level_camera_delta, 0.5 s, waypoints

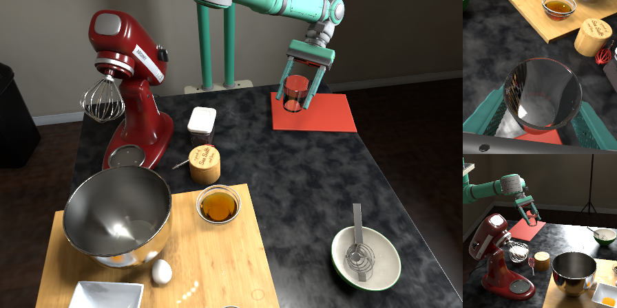R 184 601 737, -36 66 -65, -87 0 49, 75. Camera 748, 0 75 66, 100 -1 0

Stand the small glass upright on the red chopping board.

R588558577501474500490
